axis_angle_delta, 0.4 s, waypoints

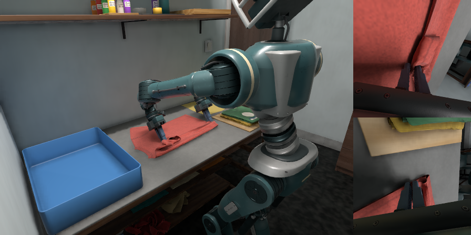R 478 -147 25, -55 -8 -83, -82 -10 56, 5. L 456 210 24, -57 -7 -82, -81 -10 57, 11. Base. Camera -380 723 570, 74 -54 -40, -60 -80 -4

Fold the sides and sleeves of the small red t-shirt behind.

right position: 0.2 0.0 0.3; rotation: 0.36 -0.69 -0.62 0.3; gripper: 1.7
left position: 0.2 0.0 0.3; rotation: -0.06 1.00 0.05 0.1; gripper: 1.8
base: 0.0 0.0 0.0
